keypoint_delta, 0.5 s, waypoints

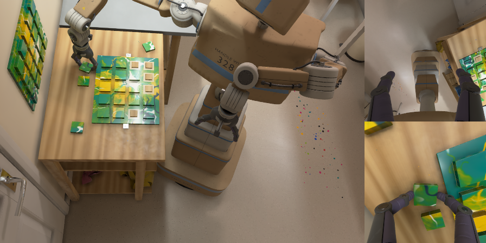R -275 1312 905, 0 100 0, 94 0 -33, 45, tips 0 -31 146, 0 31 146. L 264 1032 481, 0 100 0, -92 0 38, 126, tips 0 75 146, 0 -74 147. Base. Camera 1328, 12 89 44, 99 -14 0

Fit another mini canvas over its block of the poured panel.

R500488500515500495486500504t500511498i500483496 L500500500500500500500500500
